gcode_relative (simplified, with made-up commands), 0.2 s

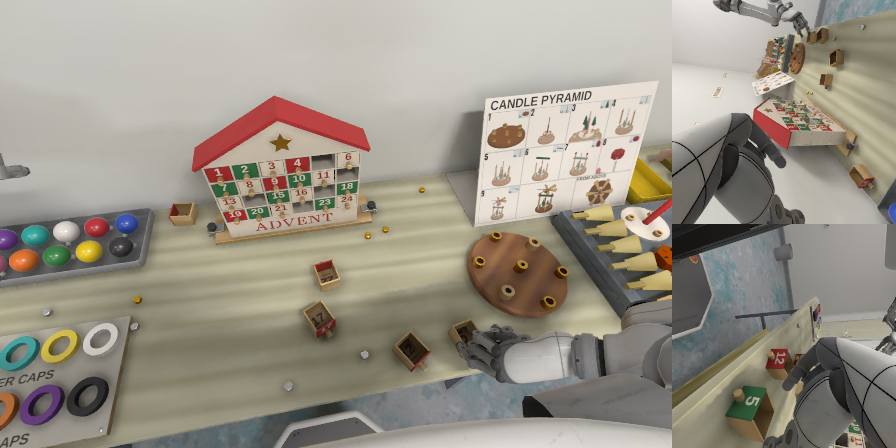R 262 -304 65, 68 13 -72, -18 98 1, 38, tips 12 13 134, 16 87 135, 7 47 80, -11 43 71. L 537 397 340, 68 -10 -72, 12 99 -3, 34, tips 13 -16 134, 16 -85 136, 7 -47 80, -11 -43 71. Base. Camera 126 -13 660, 59 -11 -80, -18 -98 0

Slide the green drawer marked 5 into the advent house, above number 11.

T1 G91 G1 X-0.2 Y-0.3 Z-19.5 A0.0 B0.0 C0.0 S26.9
T1 M100 (thumb) 1.1 6.6 0.0
T1 M100 (index) 0.0 -7.1 0.0
T2 G91 G1 X0.4 Y-0.3 Z-0.1 A0.0 B0.0 C0.0 S34.6
